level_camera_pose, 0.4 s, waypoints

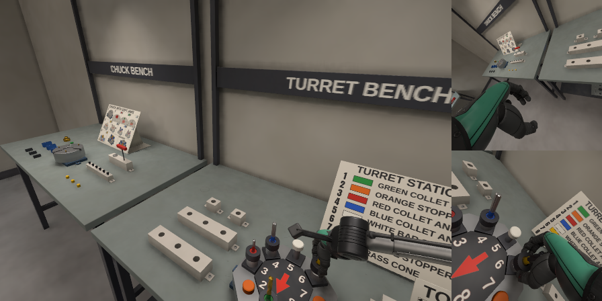R 255 512 417, 0 100 -1, 27 1 96, 34, tips 15 20 124, 25 69 126, 6 68 125, -10 42 57, -22 42 52. L -466 251 284, -2 100 -2, 16 -2 -99, 43, tips 15 -17 125, 24 -76 125, 6 -76 125, -10 -41 66, -22 -39 59. Base. Head -8 22. Camera 632, 0 40 92, 100 0 0
R564628354500600499527501596034t500500500i500500500m500500500r500500500l500500500 L383563321498600498516498401043t500500500i500500500m500500500r500500500l500500500 B500500500 E500500

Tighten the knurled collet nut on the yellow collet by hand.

R564628354499600500591500542020t501518496i497487497m499492497r501499501 L384563321l501500500 E497501
